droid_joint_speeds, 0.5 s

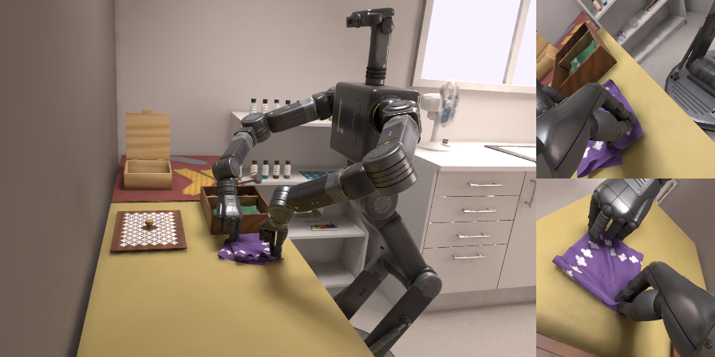R joints 69 11 -97 70 98 -42 -41, 452 87 20, 0 0 -100, 1 100 0, 0, tips 13 38 126, 23 49 125, 5 51 126, -10 43 56, -22 42 51. L joints 72 58 -107 104 110 -40 -69, 340 188 15, 0 0 -100, 11 99 0, 0, tips 14 -46 123, 24 -47 124, 5 -51 124, -10 -43 56, -22 -42 51. Torso joints 347. Base. Camera 704 1311 587, -26 -92 -28, -96 25 7

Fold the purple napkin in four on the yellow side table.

[0.00, 0.00, 0.00, 0.00, 0.00, 0.00, 0.00, 1.00, 0.000, 0.000, 0.000, 0.000, 0.000, 0.000, 0.000, 0.000, 0.000, 0.000, 0.000, 0.000, 0.000, 0.000, 0.000, -0.01, 0.02, 0.03, -0.05, 0.05, -0.04, -0.07, 1.00, 0.000, 0.000, 0.000, 0.000, 0.000, 0.000, 0.000, 0.000, 0.000, 0.000, 0.000, 0.000, 0.000, 0.000, 0.000, 0.000, 0.000, 0.000, 0.000]
